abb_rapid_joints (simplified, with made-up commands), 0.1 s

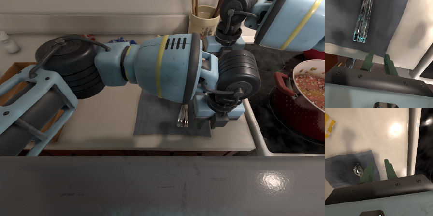R joints 112 34 -92 85 -88 90 -129, 554 -190 995, -1 0 -100, 1 -100 0, 32. L joints 105 -9 -90 91 -95 91 -80, 343 -136 965, 0 0 -100, 0 -100 0, 31. Torso joints 458. Base. Head 0 57. Camera 151 0 1360, 54 0 -84, 0 -100 0
T_ROB_R: MoveAbsJ [112.4,33.5,-92.2,84.8,-87.8,89.6,-129.2], v10, fine, tool0;
T_ROB_R: g_MoveTo 31.8;
T_ROB_L: MoveAbsJ [105.3,-8.9,-89.6,91.5,-94.7,91.4,-79.7], v10, fine, tool0;
T_ROB_L: g_MoveTo 31.3;
Set_torso [458.0];
Set_base [0.0,0.0,0.0];
Set_head [0.0,57.3];

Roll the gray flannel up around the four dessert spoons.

T_ROB_R: MoveAbsJ [111.1,30.6,-92.6,82.6,-88.8,88.4,-128.4], v150, fine, tool0;
T_ROB_L: MoveAbsJ [104.8,-9.1,-90.0,91.4,-95.2,91.0,-79.6], v30, fine, tool0;
Set_base [0.0,0.2,0.0];
